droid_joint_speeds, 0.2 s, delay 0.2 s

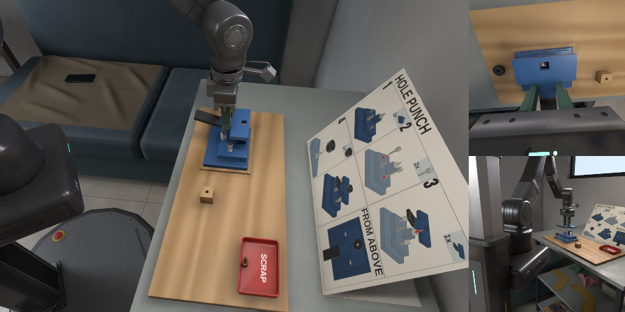R joints 4 43 89 0 48 30, 547 -104 891, 0 -1 -100, -57 -82 1, 31. Torso joints 464. Camera 312 -538 1346, 33 55 -77, 87 -48 3

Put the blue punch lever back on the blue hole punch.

[0.00, 0.00, 0.00, 0.00, 0.00, 0.00, 0.81, 0.000]
